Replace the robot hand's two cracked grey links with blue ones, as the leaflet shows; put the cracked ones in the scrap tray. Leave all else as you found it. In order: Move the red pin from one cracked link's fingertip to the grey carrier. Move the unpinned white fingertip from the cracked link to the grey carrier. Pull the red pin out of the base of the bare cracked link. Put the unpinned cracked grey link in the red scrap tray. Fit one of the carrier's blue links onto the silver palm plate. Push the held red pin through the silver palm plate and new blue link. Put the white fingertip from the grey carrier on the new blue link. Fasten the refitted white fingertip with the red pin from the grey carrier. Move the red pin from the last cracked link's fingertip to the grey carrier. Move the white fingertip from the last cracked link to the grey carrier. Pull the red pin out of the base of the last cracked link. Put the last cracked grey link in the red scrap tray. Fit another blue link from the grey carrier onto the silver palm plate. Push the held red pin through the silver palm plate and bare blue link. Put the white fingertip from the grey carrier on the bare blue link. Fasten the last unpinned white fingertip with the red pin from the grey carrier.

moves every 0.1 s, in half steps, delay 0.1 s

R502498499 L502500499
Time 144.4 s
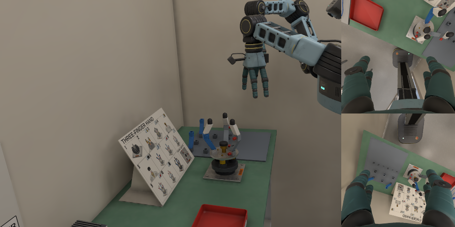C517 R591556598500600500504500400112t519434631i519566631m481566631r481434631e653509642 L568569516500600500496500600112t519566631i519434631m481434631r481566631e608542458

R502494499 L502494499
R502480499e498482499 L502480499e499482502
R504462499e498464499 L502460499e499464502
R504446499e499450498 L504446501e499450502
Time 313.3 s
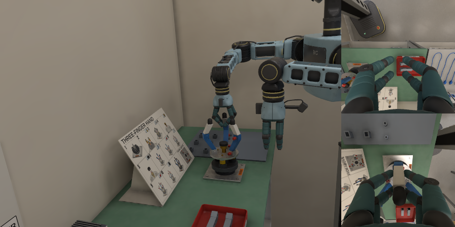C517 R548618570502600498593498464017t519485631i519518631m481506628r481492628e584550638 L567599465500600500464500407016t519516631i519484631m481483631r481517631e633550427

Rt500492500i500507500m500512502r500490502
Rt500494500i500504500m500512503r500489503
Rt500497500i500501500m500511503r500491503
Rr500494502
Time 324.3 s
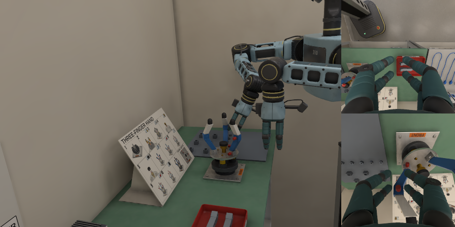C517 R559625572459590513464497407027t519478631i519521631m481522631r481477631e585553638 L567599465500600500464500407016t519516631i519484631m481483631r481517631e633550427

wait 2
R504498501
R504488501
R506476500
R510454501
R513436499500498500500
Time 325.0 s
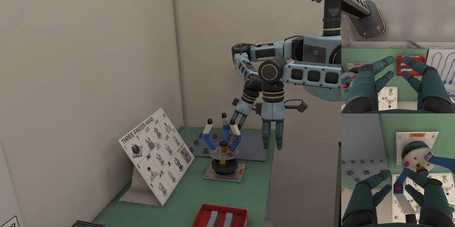C517 R559623572459590513464497407029t519477631i519522631m481523631r481477631e585553638 L567599465500600500464500407016t519516631i519484631m481483631r481517631e633550427

R513428497498496501500e504460507
R507426496495490505500
R496418491487480503500
R483404485482468497500
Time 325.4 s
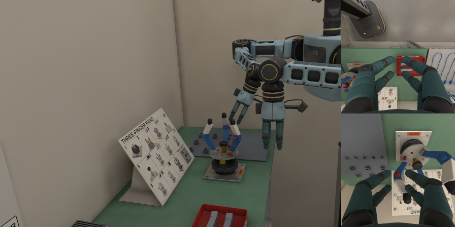C517 R561611571457590511467496406029t519477631i519522631m481523631r481477631e585547640 L567598465500600500464500407016t519516631i519484631m481483631r481517631e633550427

R466384479485456486500
R451372473492450475500
R437366465503452464500
R430368461512458455500
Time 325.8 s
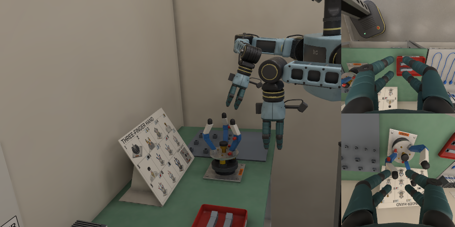C517 R556593567463593494489490401029t519477631i519522631m481523631r481477631e589540646 L567598465500600500464500407016t519516631i519484631m481483631r481517631e633550427

R428378459515466452500
R432394460514474456500
R445418467510480468500
R459442475509486482500
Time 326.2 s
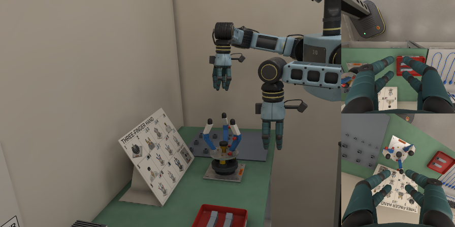C517 R545573561488599496507497400029t519477631i519522631m481523631r481477631e584532628 L567599465500600500464500407016t519516631i519484631m481483631r481517631e633550427

R476466488
hold
hold
hold
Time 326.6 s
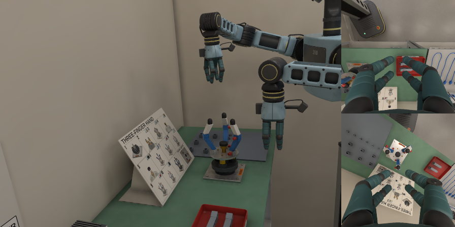C517 R538564556501600500515500401029t519477631i519522631m481523631r481477631e583529615 L567599465500600500464500407016t519516631i519484631m481483631r481517631e633550427

hold
R502498501500500500500
hold
R503498503
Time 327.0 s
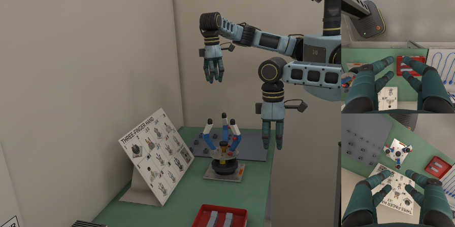C517 R537564557500600500515500401029t519477631i519522631m481523631r481477631e583529615 L567598465500600500463500407016t519516631i519484631m481483631r481517631e634550427

R503498503
R503490505
R505482505
R506474508496496501500
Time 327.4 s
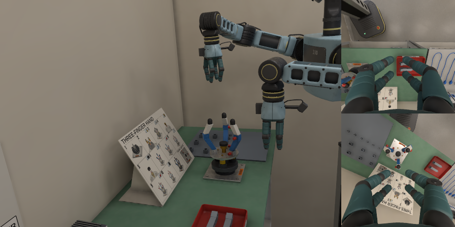C517 R537562557500600500515500401029t519477631i519522631m481523631r481477631e583529615 L567599465500600500464500407016t519516631i519484631m481483631r481517631e634550427

R509472515494492500500
R512482526491490502500e506494534
R513498538492492500500e506502549
R514530551498498499500
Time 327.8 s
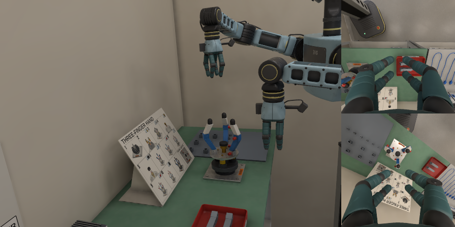C517 R538559558500600497519497402029t519477631i519522631m481523631r481477631e584527618 L567599465500600500464500407016t519516631i519484631m481483631r481517631e634550427

R511562561502504499500
R511590571506508500500
R511602577506508500500
R513602576504506499500e514544572
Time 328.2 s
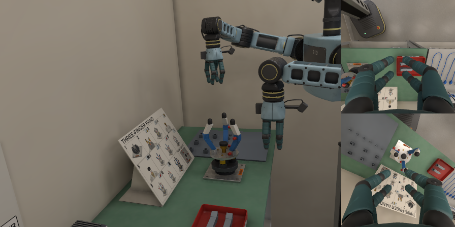C517 R540570570499600497517498402029t519477631i519522631m481523631r481477631e584532630 L567599465500600500464500407016t519516631i519484631m481483631r481517631e633550427

R513596569504504499500
R512576557502502499500
R510554542
R506528524
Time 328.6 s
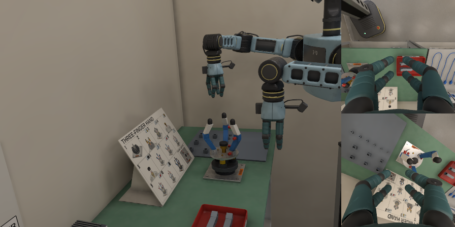C517 R542586581500600499515500401029t519477631i519522631m481523631r481477631e587539642 L567598465500600500464500407016t519516631i519484631m481483631r481517631e634550427

hold
hold
hold
hold
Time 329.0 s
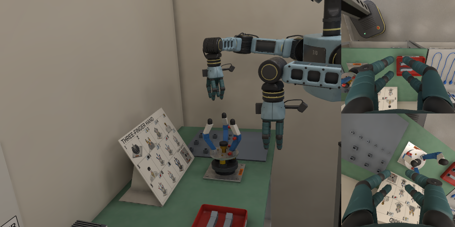C517 R542589583500600500515500401029t519477631i519522631m481523631r481477631e588541644 L567598465500600500464500407016t519516631i519484631m481483631r481517631e634550427

hold
B501506497
B503517491
B506529484
B508539479
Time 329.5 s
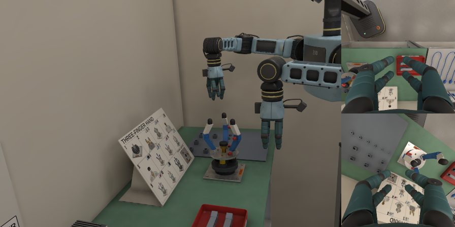C517 R542588583500600499514499401029t519477631i519522631m481523631r481477631e588541642 L566598464500600499462499407016t519516631i519484631m481483631r481517631e631550424

B510546476
B511550474
B511552472
B511551472
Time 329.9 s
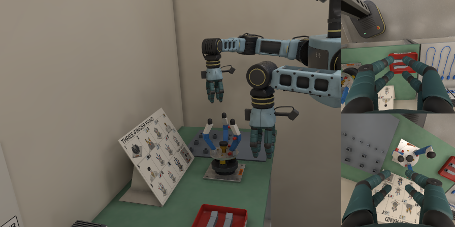C517 R540588572500600500508500400029t519477631i519522631m481523631r481477631e590541628 L556599452500600500457500410016t519516631i519484631m481483631r481517631e617550408

R505500505 B510547475
B508540479
B506530484
B504519490
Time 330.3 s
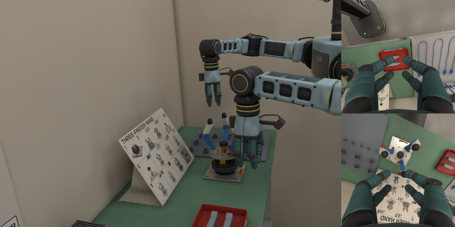C517 R536589560500600500500500400029t519477631i519522631m481523631r481477631e591541613 L543599440500600500450500414016t519516631i519484631m481483631r481517631e601550391

B501508496
hold
hold
hold
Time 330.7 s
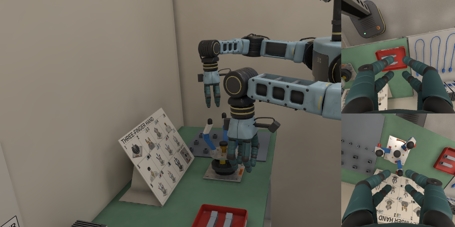C517 R535589557500600500497500400029t519477631i519522631m481523631r481477631e592541610 L539598437500600500447500415016t519516631i519484631m481483631r481517631e597550387

hold
hold
hold
hold
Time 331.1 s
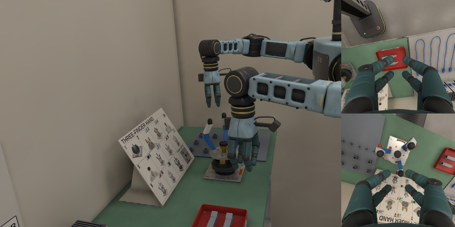C517 R535589557500600500497500400029t519477631i519522631m481523631r481477631e591541609 L539598437500600500447500415016t519516631i519484631m481483631r481517631e597550387

hold
R505510487500508500500t500505500i500495500m500496500r500505500
R507524467502520499500
R506538446507540496500t500505500i500495500m500496500r500505500
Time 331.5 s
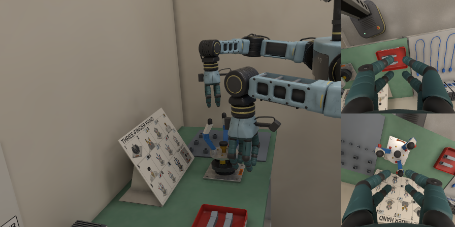C517 R535589557500600500497500400029t519477631i519522631m481523631r481477631e591541609 L539598437500600500448500415016t519516631i519484631m481483631r481517631e597550387

R507548434512558495500t500505500i500495500m500496500r500505500
R506554429517578496500t500505500i500495500m500496500r500505500
R508556430521590499500t500505500i500495500m500496500r500505500e458510423
R508554438522598502500t500505500i500495500m500496500r500505500e466508425
